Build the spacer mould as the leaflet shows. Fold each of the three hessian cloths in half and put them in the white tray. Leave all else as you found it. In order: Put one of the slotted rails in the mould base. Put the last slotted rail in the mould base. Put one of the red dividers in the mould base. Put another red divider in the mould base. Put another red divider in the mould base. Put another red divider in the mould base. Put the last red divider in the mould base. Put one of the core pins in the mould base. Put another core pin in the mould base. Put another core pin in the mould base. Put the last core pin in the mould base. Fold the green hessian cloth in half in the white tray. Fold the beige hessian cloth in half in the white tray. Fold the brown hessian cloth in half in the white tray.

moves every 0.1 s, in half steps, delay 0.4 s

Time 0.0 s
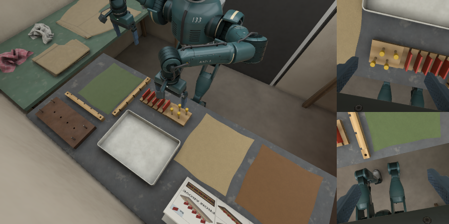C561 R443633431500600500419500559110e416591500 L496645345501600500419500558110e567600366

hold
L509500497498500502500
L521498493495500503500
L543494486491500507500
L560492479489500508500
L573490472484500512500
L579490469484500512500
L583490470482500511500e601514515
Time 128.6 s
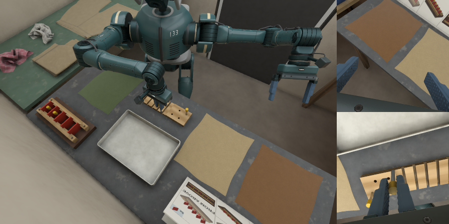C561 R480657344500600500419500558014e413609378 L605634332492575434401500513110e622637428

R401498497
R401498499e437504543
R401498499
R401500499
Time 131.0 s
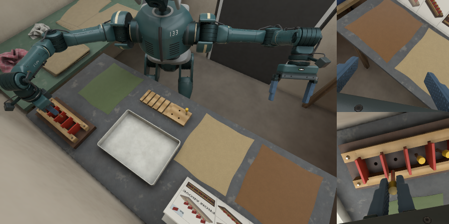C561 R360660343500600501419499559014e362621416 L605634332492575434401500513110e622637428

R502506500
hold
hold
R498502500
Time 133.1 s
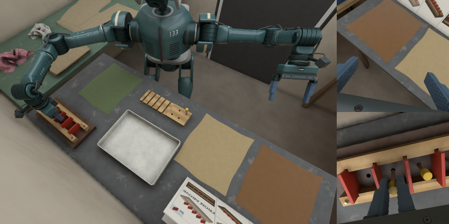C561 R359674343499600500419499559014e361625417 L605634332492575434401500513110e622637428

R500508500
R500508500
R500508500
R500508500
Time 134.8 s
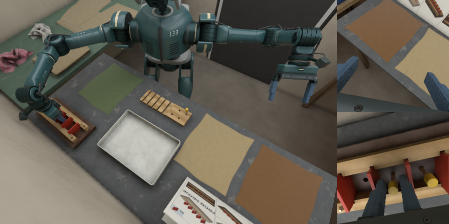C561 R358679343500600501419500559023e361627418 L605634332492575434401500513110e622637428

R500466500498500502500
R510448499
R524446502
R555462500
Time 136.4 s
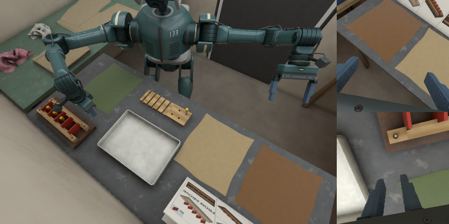C561 R403668345499600499419500559026e365622411 L605634332492575434401500513110e622637428

R602500505
R600502505
R600502505
R601500503e562486453
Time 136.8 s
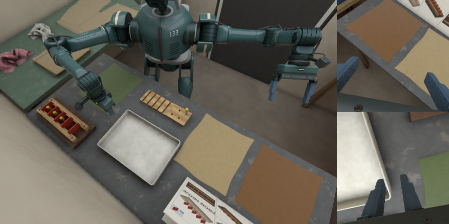C561 R427668346499600499419500559026e374619399 L605634332492575434401500513110e622637428

R601500503500498498503e567482455
R598500505e571486458
R600500505
R598498505
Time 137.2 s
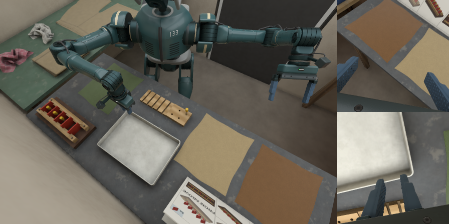C561 R445668347499600499419500559026e382618392 L605634332492575434401500513110e622637428

R602500505500500500500
R602502505
R601502503
R599500503
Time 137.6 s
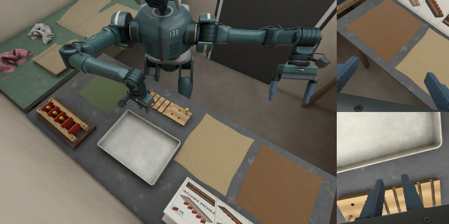C561 R466668348500600499419500558029e397615383 L605634332492575434401500513110e622637428

R600500505
R600500505
R596502504
R580506504
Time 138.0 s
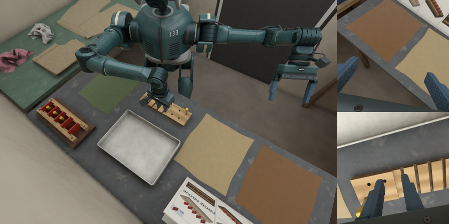C561 R487668348499600500419500559029e415614376 L605634332492575434401500513110e622637428

R562514503
R533520499
R514524500
R502516498
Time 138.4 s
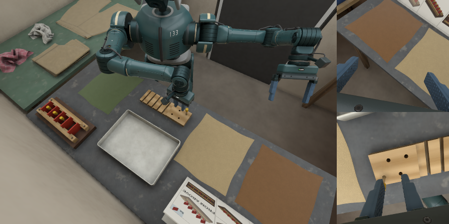C561 R507669350499600500419500558029e435615374 L605634332492575434401500513110e622637428

hold
hold
hold
R500504500
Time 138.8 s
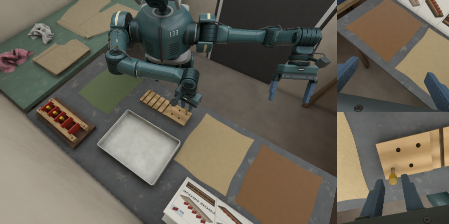C561 R514673350499600500419500559029e443617375 L605634332492575434401500513110e622637428

R500508500
R500514502
R500518502
R500520502
R500518500502500498500
R500514500
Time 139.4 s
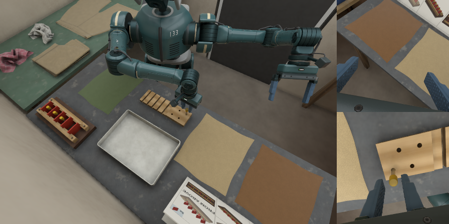C561 R514674350500600499419500558029e443618375 L605634332492575434401500513110e622637428

R498510500
hold
hold
hold
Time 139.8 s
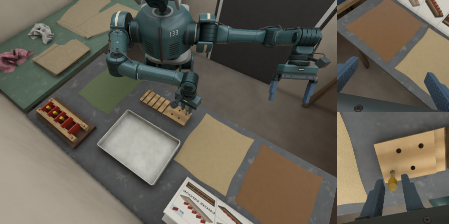C561 R514678350500600500419500558029e443620374 L605634332492575434401500513110e622637428

R500500500500500500472
hold
hold
hold
hold
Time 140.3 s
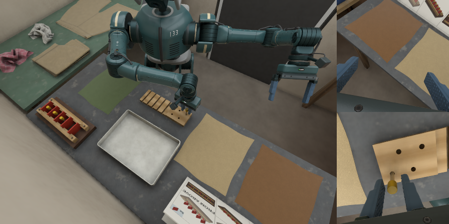C561 R514679350500600500419500558028e442621374 L605634332492575434401500513110e622637428

hold
hold
hold
hold
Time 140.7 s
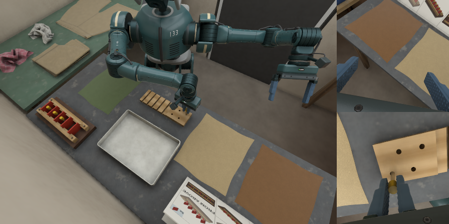C561 R514679350500600500419500558014e442621374 L605634332492575434401500513110e622637428

hold
R500484500
R500466500
R500442500500500502500
R494428499
R476420498
R452426497
R430452494e435468504
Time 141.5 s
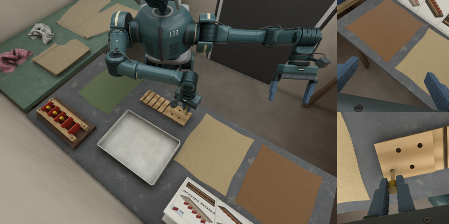C561 R514674350500600500419500558014e442619374 L605634332492575434401500513110e622637428

R414476491500500500500
R404494490
R402498491
R402500489
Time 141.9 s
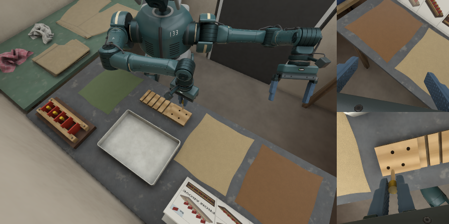C561 R505658349500600500419500558014e435610376 L605634332492574434401500513110e622637428

R402500489
R402500489
R402498489
R402498489
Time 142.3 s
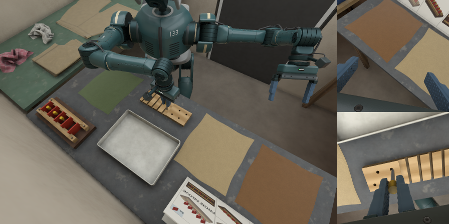C561 R485657347500600500419500558014e416610377 L605634332492575434401500513110e622637428

R402498489
R402500489
R402500489e438506537
R401500489e441504540
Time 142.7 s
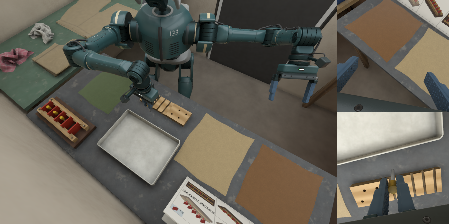C561 R467657345500600500419500558014e404611381 L605634332492575434401500513110e622637428

R402498489
R402498489
R403498488
R402498489
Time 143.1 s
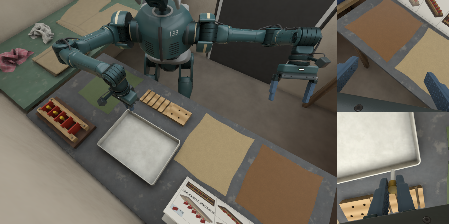C561 R446657343500600500419500558014e389613388 L605634332492575434401500513110e622637428

R401500489500502502500
R402500489
R402500489
R401498489e475502531
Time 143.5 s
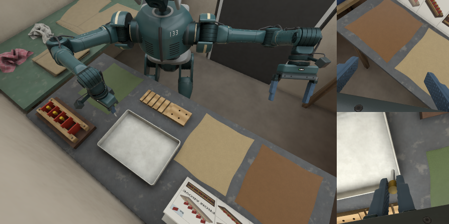C561 R426657341500600500419500558014e379615396 L605634332492575434401500513110e622637428

R401498487e480500527
R401498487
R402500489
R402500489
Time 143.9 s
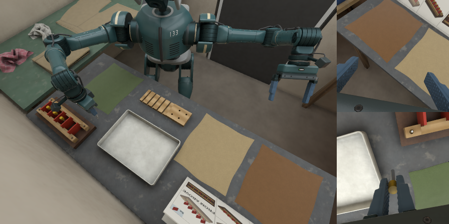C561 R406657339500600500419500559014e372618402 L605634332492575434401500513110e622637428

R406502490
R422520492
R444540494
R470556496
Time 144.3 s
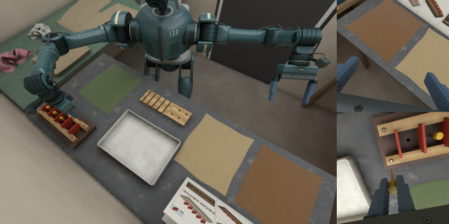C561 R385656336500600500419500559014e368618407 L605634332492575434401500513110e622637428

R490562499
R500552500
R500538500
R500518500
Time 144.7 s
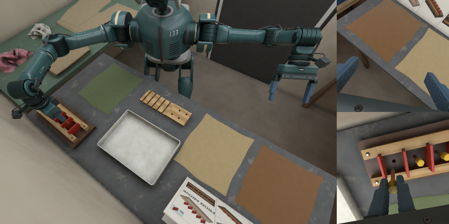C561 R370663335500600500419500559014e367622408 L605634332492575434401500513110e622637428

hold
hold
hold
R502502500
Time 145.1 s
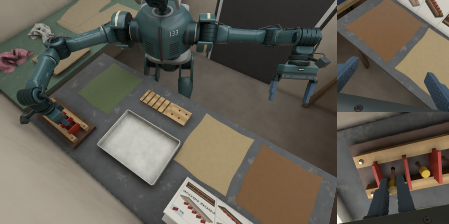C561 R370672335499600500419499559014e366625409 L605634332492575434401500513110e622637428

R502506500
R502508500
R500506500
R500504500
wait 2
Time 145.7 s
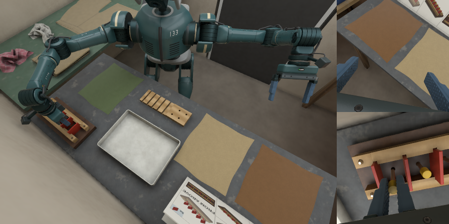C561 R370672335499600500419499559014e365625409 L605634332492575434401500513110e622637428

hold
R500500502
R500502502
hold
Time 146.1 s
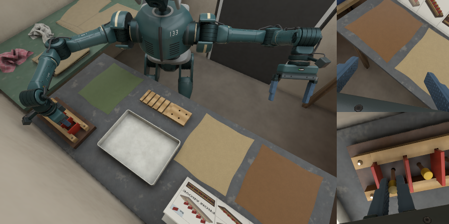C561 R370673335499600500419499559014e365626409 L605634332492575434401500513110e622637428

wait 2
R500502502
R498504502
R498508500
R500508500
R500508500
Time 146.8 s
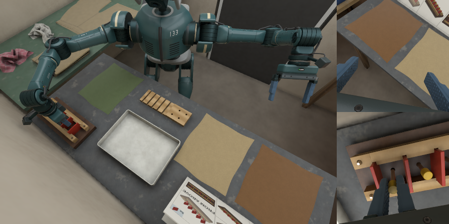C561 R370674335499600500419499559014e365626409 L605634332492575434401500513110e622637428

R500508500
R500508500
R500508500
R500508500
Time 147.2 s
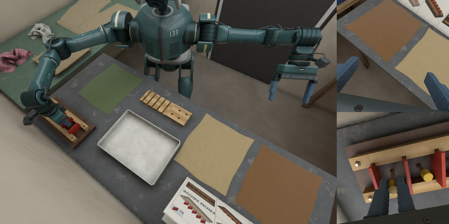C561 R370675335499600500419499559014e365626410 L605634332492575434401500513110e622637428

R500508500
R500508500
R500508500
R500508500
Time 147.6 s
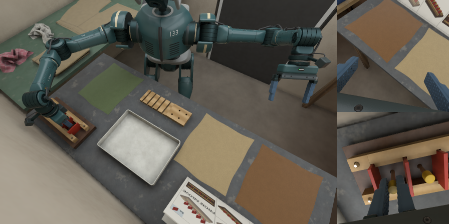C561 R370677335499600500419499559014e365627410 L605634332492575434401500513110e622637428

hold
hold
R500500500
hold
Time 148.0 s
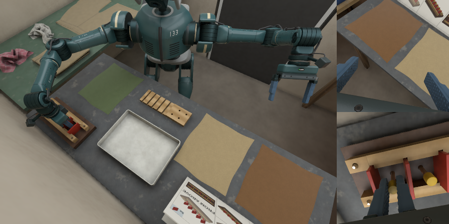C561 R370678335499600500419499559014e365628410 L605634332492575434401500513110e622637428

hold
hold
R500500500500500500510
R500500500500500500509
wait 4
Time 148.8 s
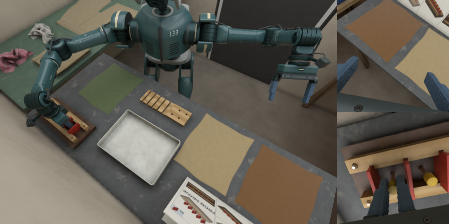C561 R370678335499600500419499559019e365628410 L605634332492575434401500513110e622637428

hold
L498500500
R500492500 L487502504502504498500
R500480500498502500500 L473504508503510496496
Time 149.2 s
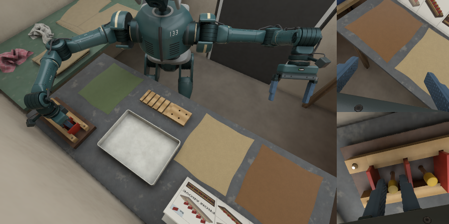C561 R370678335499600500419499559023e365628410 L605634332492575434401500513110e622637428

R500462500498504498500 L454506513505518493500
R500450500500506498500 L439510517508522489496
R504446501500506500500 L429512518508526489500
R511448506500508500503 L422512521510528489497
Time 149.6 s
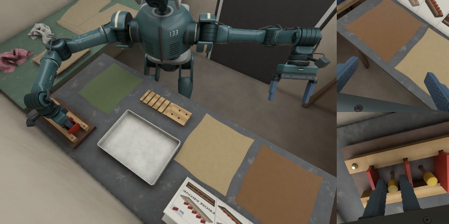C561 R370678335499600500419499559023e365628410 L604634332491575434401501513110e622637428

R526460514500514500500 L420512522510530487500
R541478522500520500503 L420512522510528487496
R553488526500522500500 L420512522510528487500
R554490528500522500503 L422512523510530487497
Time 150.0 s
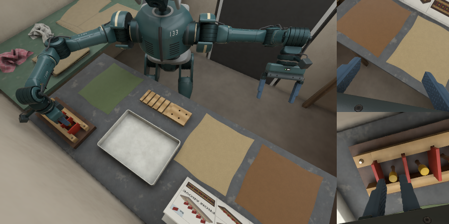C561 R370669335500600500421500562023e365625410 L592636335487578439404506528102e622635427

R556490529502524498500 L422512523510530487500
R556490529502524498503 L422512523510530489496
R557490527500524498500 L422512523510528489500
R557490527500522500504 L422512521510528487497e484460459
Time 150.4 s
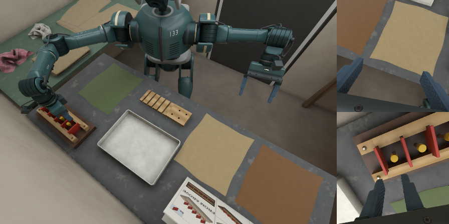C561 R379662340500600499431501573032e364623413 L574639341483585449414512550092e621630420

R556490529500522500500 L422510521510530487500
R556490529500524500503e502488500 L422510523510530487496
R556490529500524498500e502486500 L423512525510528489500
R556490529502522498503 L424512523510528489496
